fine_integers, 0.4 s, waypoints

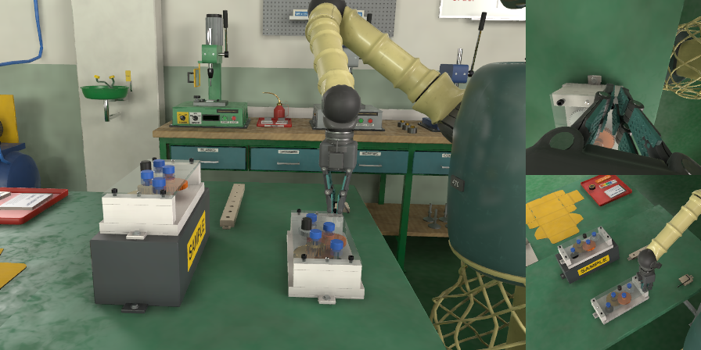R 498 17 942, -1 1 -100, -94 35 1, 9. Base. Camera 762 1029 1271, -9 -97 -25, -100 9 2
49836,1654,94193,-17860,25838,178,885,0,0,0

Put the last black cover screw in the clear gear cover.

49459,2245,94379,-5175,31047,8,0,-2,5,1
